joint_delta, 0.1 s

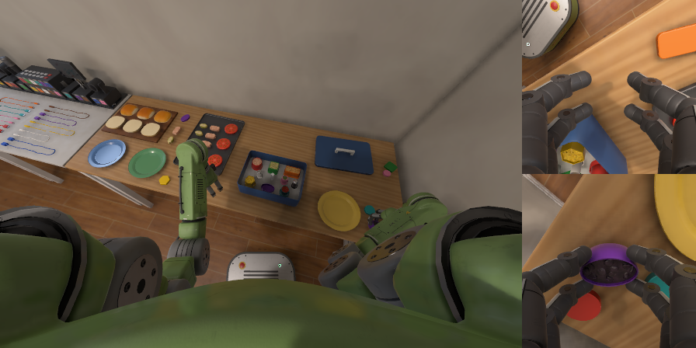R joints 58 -6 23 85 133 130 47, 277 -517 42, 0 0 -100, 88 47 0, 33, tips 19 -24 147, 18 25 147, -18 25 147, -18 -25 147. L joints 3 -16 40 91 114 155 -26, 429 217 123, 0 0 -100, 72 69 0, 34, tips 19 25 147, 18 -25 146, -18 -25 147, -18 25 146. Torso joints 751. Base. Head 0 60. Camera 98 -1 820, 49 0 -87, 0 -100 0

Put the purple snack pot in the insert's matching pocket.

R500500500500500500500491t500504498i500492497m500493498r500508497 L500500500500500500500501t500499500i500500500m500500500r500500500 B500500500
